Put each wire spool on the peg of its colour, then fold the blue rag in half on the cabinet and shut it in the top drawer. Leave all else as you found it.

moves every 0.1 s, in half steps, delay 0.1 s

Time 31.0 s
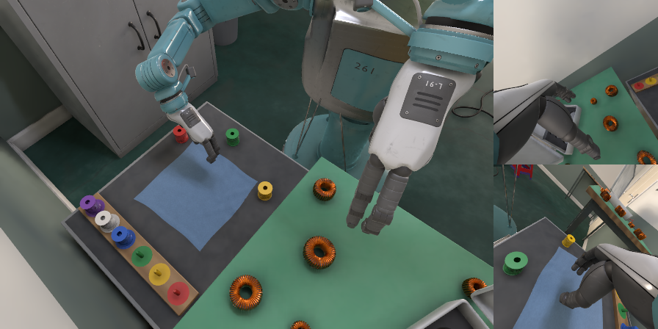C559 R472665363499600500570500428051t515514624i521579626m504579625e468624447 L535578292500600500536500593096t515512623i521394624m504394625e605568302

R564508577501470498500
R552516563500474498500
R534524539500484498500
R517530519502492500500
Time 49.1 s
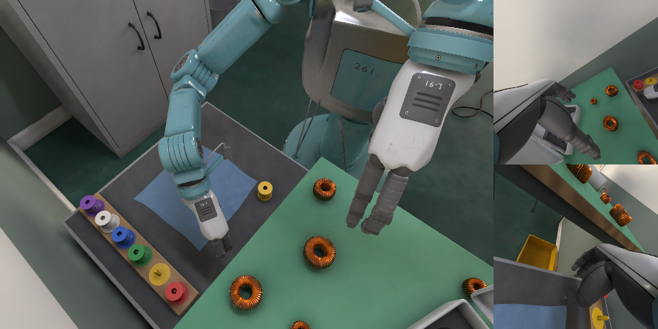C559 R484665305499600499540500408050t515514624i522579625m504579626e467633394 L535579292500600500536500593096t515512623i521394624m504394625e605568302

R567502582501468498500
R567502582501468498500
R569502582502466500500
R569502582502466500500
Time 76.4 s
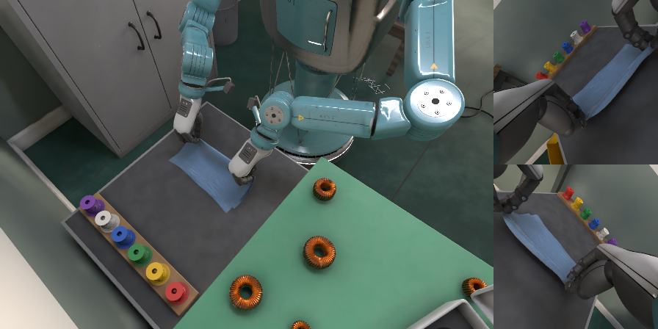C559 R463675377506599509446511416000t516536624i522550624m505546625e461644461 L499675346508599508573489567000t515467623i520454624m505456624e583609342

R545528549509502496500 L545528549506504492500
R539524544507500496500 L537522542505504495500
R531516536 L531516536
R523510527502500500500 L524512529e513502501
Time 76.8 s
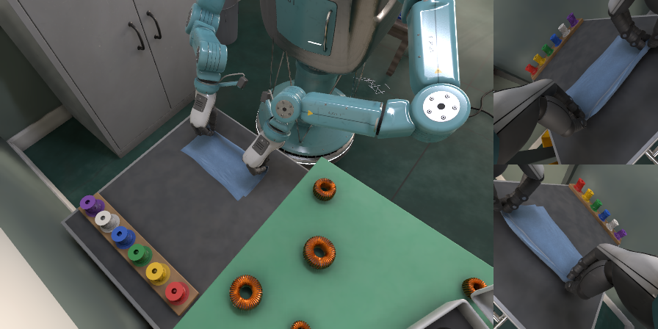C559 R472680387509599514446517417000t516536624i522550624m505546625e464649468 L507680356513599511574483565000t515467623i520454624m505456624e588613343

R520508522 L520508522502500500500
R512506514 L511504512
R505504505
R500500500t500508498i499498499m499501499 L500500502t501492498i501502499m499496500
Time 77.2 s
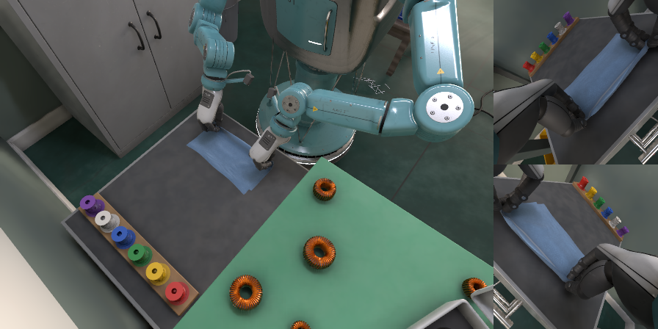C559 R475681391509599514446517417000t516536624i522550624m505546625e465651472 L511681360513598512574483565000t515467623i520454624m505456624e590613343

R500496500t499497500i499509501m499513501 L500498502t500501500i501487502m499486501
R500494500t499490501i500517501m499518501 L500496500t500507501i501484501m499482501
R500496500t499488501i500517501m500515500 L500496498t500510501i500480501m500481501
Ri500510500m500512500 Lt500507501m500487501
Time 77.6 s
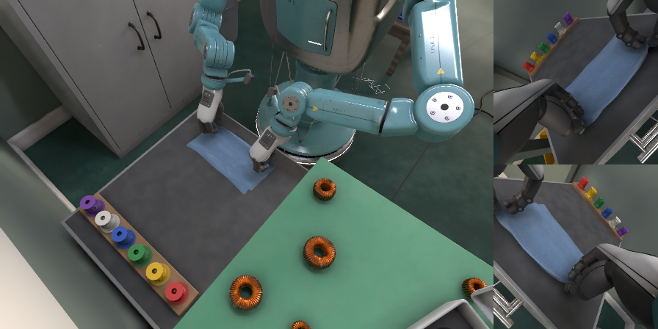C559 R475681391509599515446517417015t516531624i521562625m504560626e465651472 L511681360513598512574483565013t515470624i521442625m504441625e590613343

Rm500506500 L500498500
Rt500499500
hold
R500496500 L500496500
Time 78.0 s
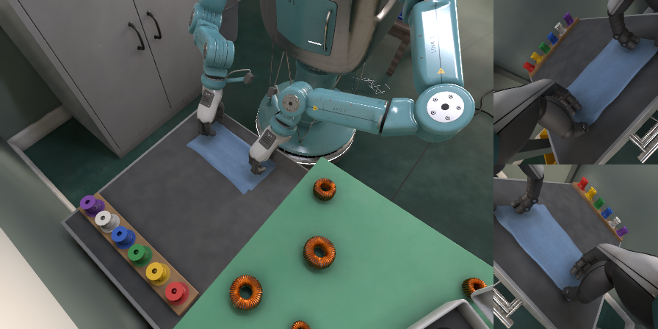C559 R475681391509599515446517417028t515525624i521568625m504568626e465651472 L511681360513598512574482565028t515475624i521432625m504432626e590613343

R500482500 L500478500
R500466500 L502462508498500500500t500497500i500503500m500503500
R500462500 L510470543493496506500t500495499i500503499m500502499
R502466500 L521492579488490511500t500498500i500502500m500502500
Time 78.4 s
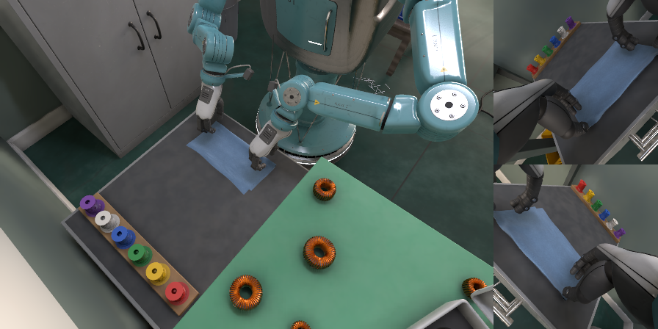C559 R475676391509599514446517417028t515525624i521568625m504568626e465650471 L511675361512599510574484565025t515473624i521433625m504433626e590611343

R500480500 L526510601485488516500t500495499i500503499m500502499e478550520
R500494500 L528520606483486516500t501491498i500506499m500503499e464566531
L525532605482488519500t500501500i500500501m500501500e458580547
L523544595479490522500i500498501m500499501e461586559
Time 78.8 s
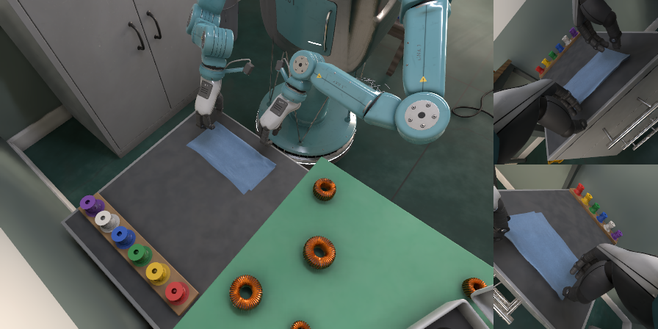C559 R475672391509599515446517417028t515525624i521568625m504568626e464650469 L516678382500600500569500573014t516466623i521438624m504436624e586621347

L513566569475492523500e472578562
L502586541473496525500e484566560
L497590523473500525500e492554553
L496584515476502520500e493546547
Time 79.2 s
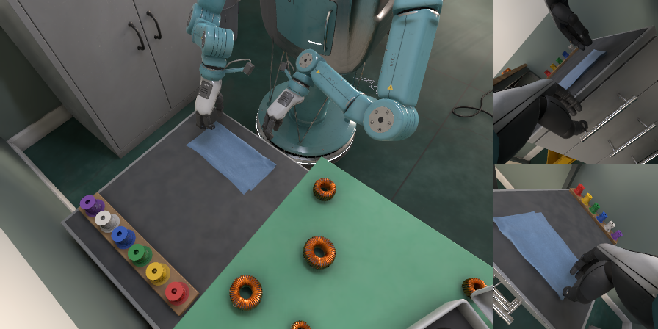C559 R475673391509599515446517417028t515525624i521568625m504568626e464649469 L518693394484597481563525573022t515472624i521435625m504435626e580637359

L493568506485502514500e494530534
L491552496492500508500
L491540490
L491532490t500498501i500503500m500503500
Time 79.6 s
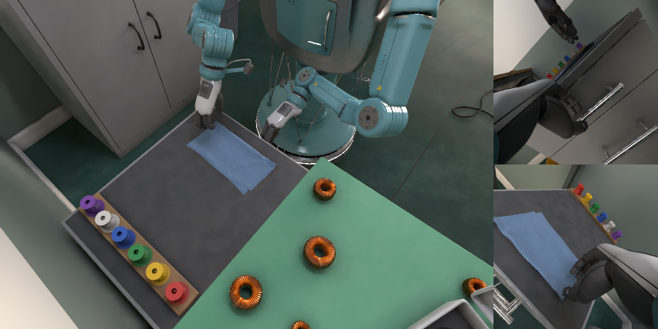C559 R475672391509599515446517417028t515525624i521568625m504568626e464649469 L516706394475593471561538570022t515472624i521435625m504435626e579644367

L494518493t500496501i500505500m500506500
L497508497t500495500i500505500
Lt500494500i500506500m500506500
Lt500494500i500506500m500506500
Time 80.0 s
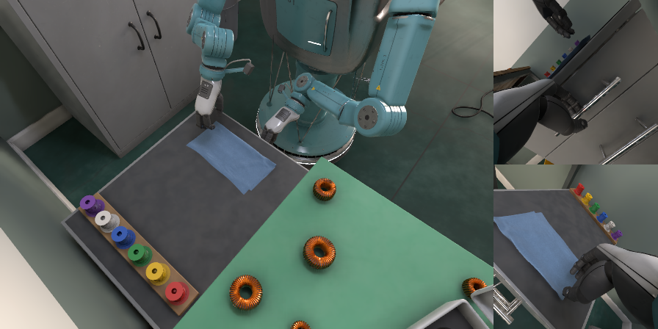C559 R475673391509599515446517417028t515525624i521568625m504568626e464649469 L515710393475593472561538570013t515468625i521440626m504440626e579645368

L500500500t500495500i500506500m500506500
Lt500494499i500501499m500501499
Lt500494500
Lt500494498i500507498m500504498
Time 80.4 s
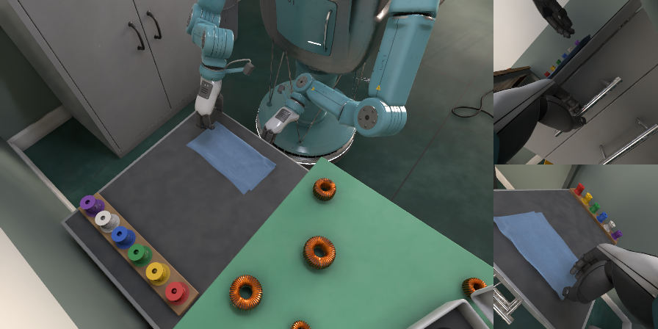C559 R475673391509599515446517417028t515525624i521568625m504568626e464649469 L515710393475593472561538570004t515462625i521443626m504443626e579645368

Lt501486495i499514496m501509497
Lt503478489i498520492m501512495
Lt503476489i498520492
Li500519492m500510496 B493501500
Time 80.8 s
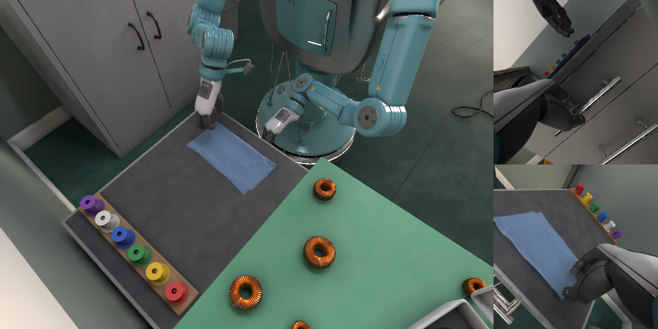C559 R475673391509598515446517417028t515525624i521568625m504568626e464649469 L515710393475593472561538570000t515459624i518445625m505446625e579645368

L502494501500500500500i502519492 B481501500
L505494505i502520491 B468500500
Li502520491 B456500500
B447500500
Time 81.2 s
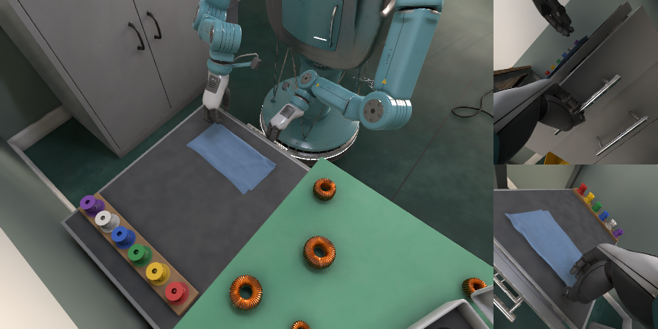C559 R481673398509598515446517417028t515525624i521568625m504568626e469649474 L521711399476593472561537570000t517457623i522445626m504447626e584645373

B441501499
B438501499
B438501499
Lt501478489i498518492m501507495 B441500500
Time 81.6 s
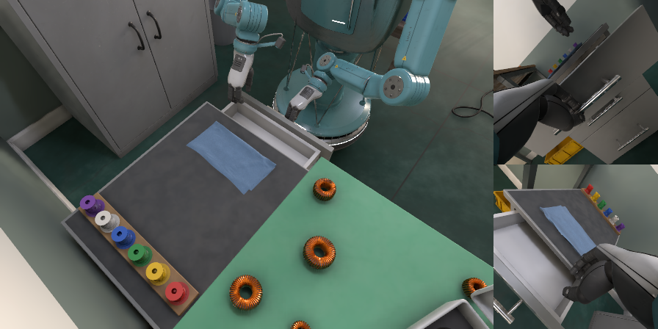C559 R498673418509598515446517418028t515525624i521568625m504568626e486649493 L538711419476593472561537570000t517458623i521445626m504448626e600645392

B446500500
B455500500
B466501499
B479500500
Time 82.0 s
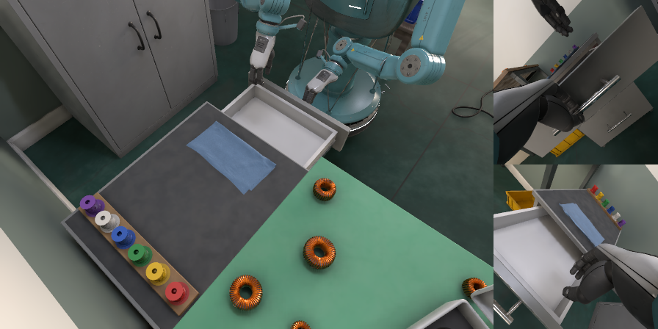C559 R513672435509599514446517418028t515525624i521568625m504568626e501649511 L553711437475593472561537570000t515458623i518445625m505448625e616646411

hold
hold
Lt503478490m500506497
hold
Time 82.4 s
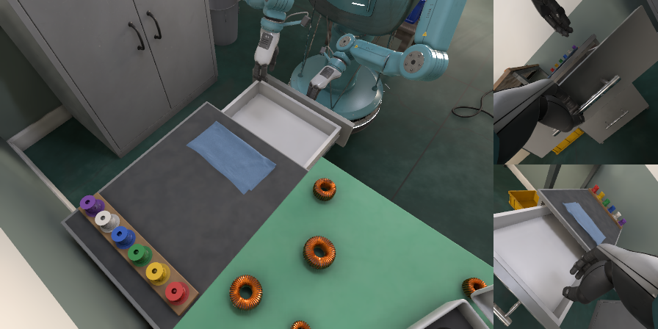C559 R515673437509598515446517418028t515525624i521568625m504568626e505649515 L555711440476593472561537570000t515458623i518447625m505449624e619646415

hold
hold
R487498487498500500500t500498500i500503500m500503500 L500500502500500500500t503482492i502513495m500503498
R470496468495500503500t500497500e478482485 L502500501t501494498i501504499m500501500
R452492448491500506500e463468476 L503498503t500501500i499500500m500499500
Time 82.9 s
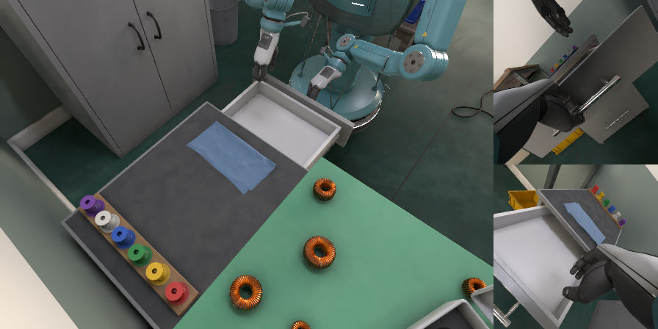C559 R514672436509599514446517418029t515525624i521569625m504569626e505649515 L555711440475593472561537570000t515458623i519447625m505449624e619646415

R439492437489500507500e468468471 Lt499502500i498499499m500499500
R433490428487500507500e480470468 L503498503t500502500i499499499m500498499
R431488426487500507500 L505496505t500503500i499499499m500498499
R428488425488500509500 L508480508t500506501i500495500m500493500
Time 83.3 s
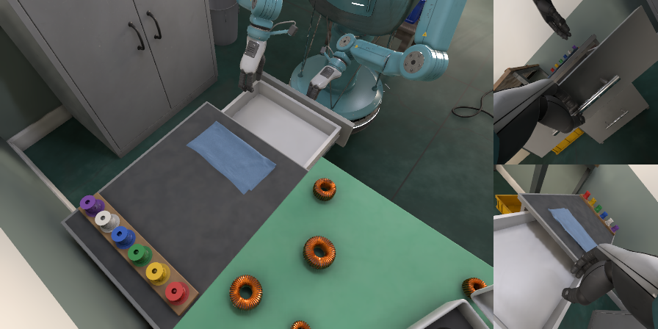C559 R502671423505600507445509417034t515523624i521571625m504571626e499643509 L556711440475593472561537570000t515460623i518444625m505446625e619646415

R428490425486500510500 L511460512t500510501i501491500m500489500
R430488422485500508500 L509436512507500494500i502492500m500491499e501482477
R430490424485500508500 L503422503513500487500t500506500i502495499e498472466
R436500431487500507500 L494408491520500481500i502500500m500499500e495460456
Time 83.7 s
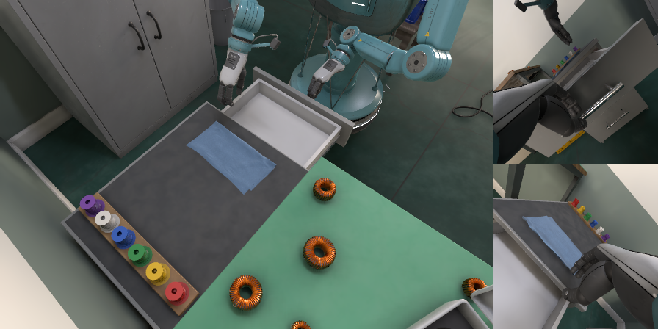C559 R487669407499600499445498416034t515522624i521571625m504571626e497636500 L558703442477594474562535570019t515469624i518435625m505435625e620644413

R447514445489500507500 L487400481523500478500t500504500i502499500m500499500e495452452
R467524465493500506500 L472420453519502483500t500506500i501495500m500496500e497444447
R486528485 L457450424510504491500i501495500e506440449
R497520497 L447470408503504497500e511442454
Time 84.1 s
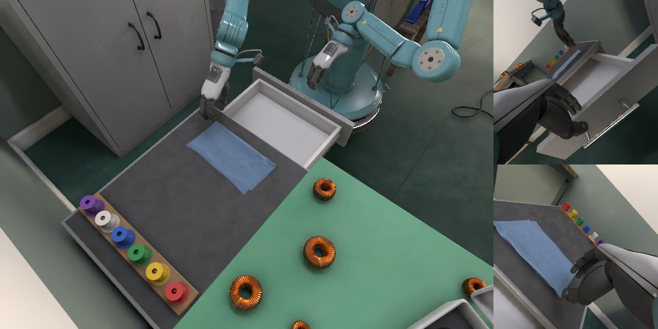C559 R476671395495600492445491417034t515522624i521571625m504571626e498630492 L555685438490599488566515574027t515474624i521432625m505431625e620634403

L446476404502504500500e511446462
L446480404500504500500e508450467
L445480402500504500500e506452472
R500500500 L445478402500506500500e501456477
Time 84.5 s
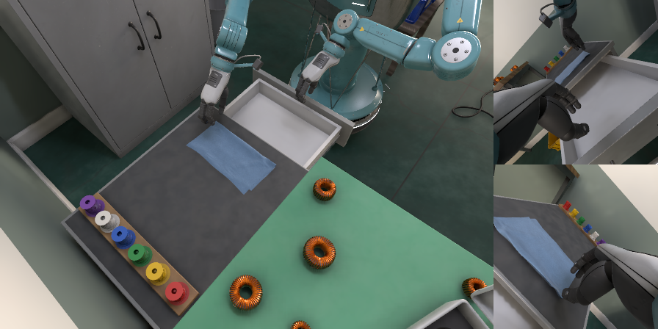C559 R475673395494599492445490417034t515522624i521571625m504571626e499630492 L544679418491599491568513572033t515477624i521429625m505428625e621623394

L445478402500506500500e498460482
L446480404500504500500e490466486
L446480404502504500500e483468490
L446478404502504500500e478470493
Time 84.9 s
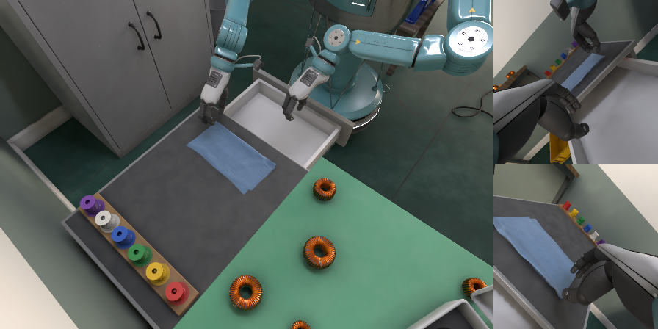C559 R475673395494599492445490417034t515522624i521571625m504571626e499630492 L532675397492599492571512569033t515477624i521429625m505428625e620614390

L448478404500504500500e472472496
L446478406500506500500e465476498
L446482406e457478502
L450490411500504500500
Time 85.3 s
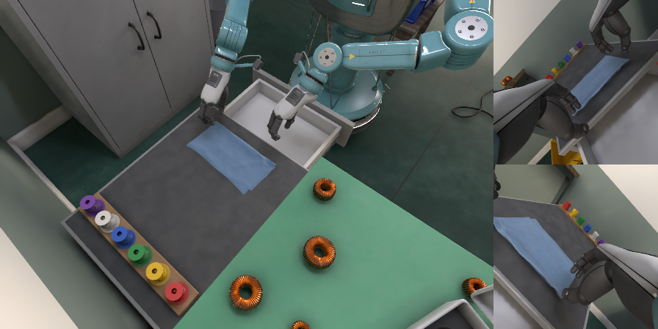C559 R476673395494599492445490417034t515522624i521571625m504571626e499630492 L521670377492599493574510567033t515477624i521429625m505428625e614608389

L459502424500504500500
L474518453
L489528478
L499522494498500500500
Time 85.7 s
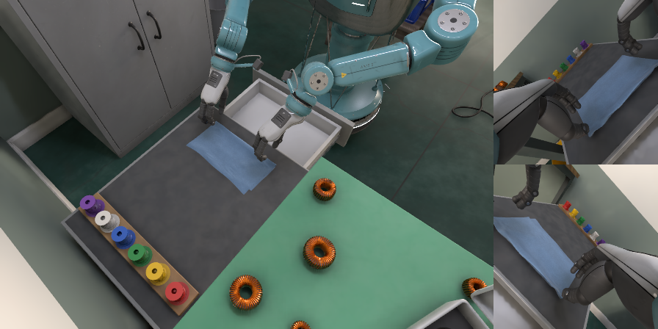C559 R475673395494599492445490417034t515522624i521571625m504571626e499630492 L512670362492600494575510565033t515477624i521429625m505428625e605607391

L502510500
hold
hold
hold
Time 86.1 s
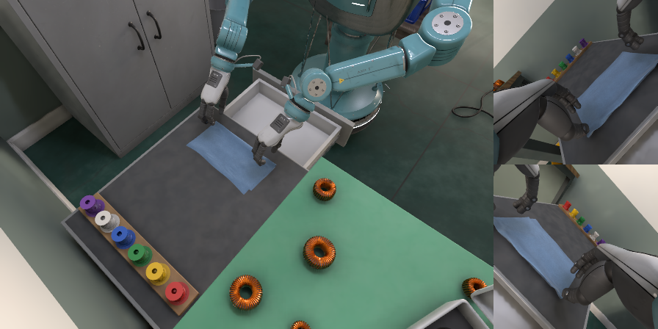C559 R475673395494599492445490417034t515522624i521571625m504571626e499630492 L512673361492599493576511565033t515477624i521429625m505428625e604608392

R502518500 L502518501
R504536501500498500500 L504536501
R504544501 L502544501
R500540500 L500538500
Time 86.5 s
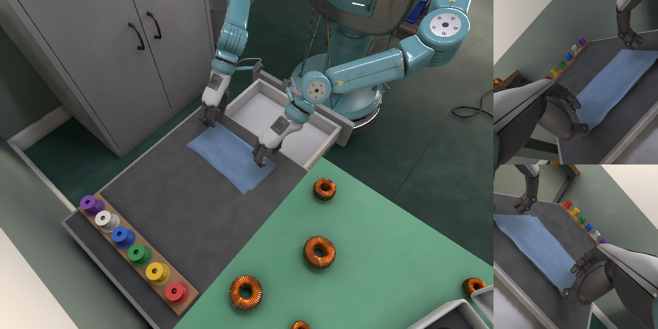C559 R476677395494599492446490417034t515522624i521571625m504571626e500631492 L513677361492599493575510565033t515477624i521429625m505428625e604610393

R500532500 L500532502
R500524500 L502524500
R500512500 L500512500500498500500
hold
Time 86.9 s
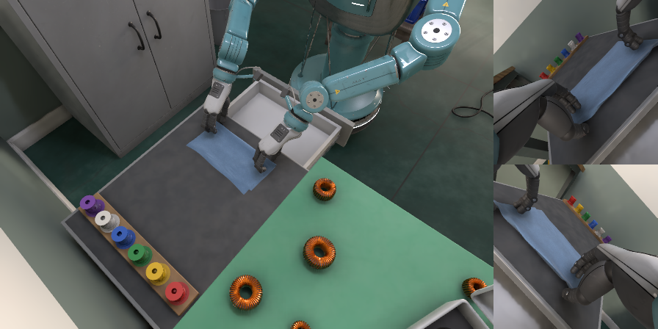C559 R476684395494599491446490416034t515522624i521571625m504571626e502632491 L513684361492599493575511565033t515477624i521429625m505428625e602614395

hold
L500504500t501501500
Rt500503500i500498500m500496499 Lt501498500i500502500m500502500
Rt500505500i500496500m500494499 L500504500500502500500t501496500i500504500m500504500
R500504500500498500500i500496500m500495500 Lm500504500
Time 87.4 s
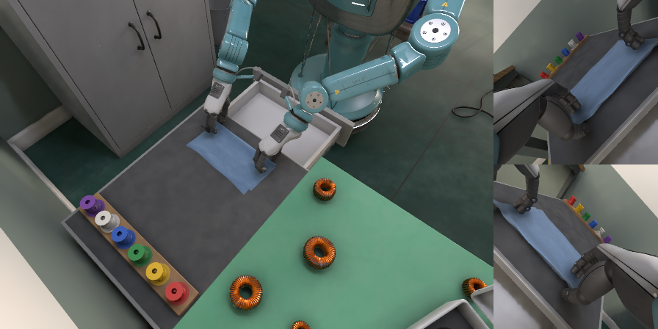C559 R476684395494599492446490416032t515523624i521570625m504569625e502632491 L513684361492599493575510565032t515477624i521430625m505429625e602614395

Rt500505500i500495500m500496500 L500504500500502500500i500504500m500504500
Rt500506500i500495500m500496500 Lt500496500i500504500m500504500
Ri500495500m500495500 L498504499i500504500m500504500
Rt501507499i500495500m500495500 Lt500496500i500504500m500504500
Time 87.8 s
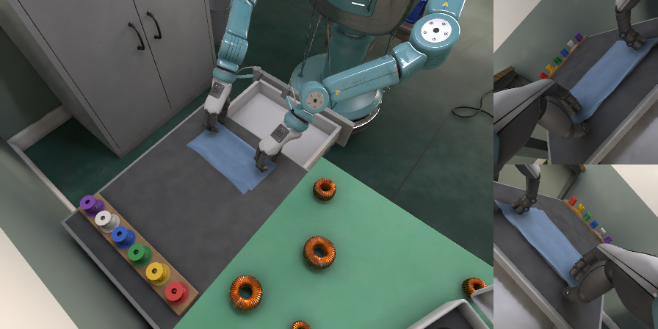C559 R476683395495600492447490416024t515525625i521564625m504563625e502632491 L513684361492599494576510564026t515475624i521435625m505435625e602614395

Rt500507499i500495500m500495500 Lt500495500i500504500m499504500
Rt500507500i500495500m500495500 Lt501494500i500504500m499504500
Rt500505500i500495500m500495500 Lt501493500i500504500m500505500
Rt500506500i500495500m500495500 Lt500493499i500504500m500505500
